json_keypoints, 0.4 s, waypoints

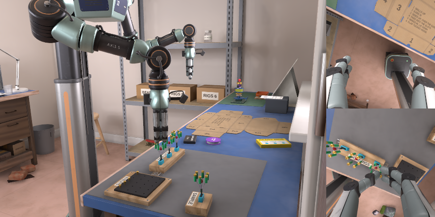R 313 -464 112, 0 0 -100, 12 -99 -1, 0, tips 0 -9 145, 12 7 146, -12 9 146. L 420 312 209, 0 0 -100, 0 -100 0, 126, tips 0 75 145, 12 -74 147, -12 -74 147. Base. Camera 383 -1301 389, -7 97 -22, 100 6 -3
{"right": {"points": [313.2, -464.2, 231.7, 311.6, -453.7, 111.7, 314.0, -473.6, 111.6], "thumb": [0.0, -9.1, 144.9], "index": [11.5, 6.7, 145.6], "middle": [-11.5, 8.5, 146.4]}, "left": {"points": [420.2, 312.5, 328.8, 419.9, 239.4, 208.8, 420.0, 385.5, 208.8], "thumb": [0.0, 75.1, 145.4], "index": [11.5, -74.1, 146.5], "middle": [-11.5, -74.1, 146.5]}, "base": [0.0, 0.0, 0.000]}

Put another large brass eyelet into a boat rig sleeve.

{"right": {"points": [312.9, -464.1, 224.8, 311.4, -453.7, 104.9, 313.8, -473.6, 104.8], "thumb": [0.0, -8.8, 145.2], "index": [11.5, 7.6, 146.5], "middle": [-11.5, 7.7, 146.6]}, "left": {"points": [419.9, 312.2, 329.0, 419.8, 239.1, 209.0, 419.8, 385.2, 209.0]}, "base": [0.0, 0.2, 0.000]}
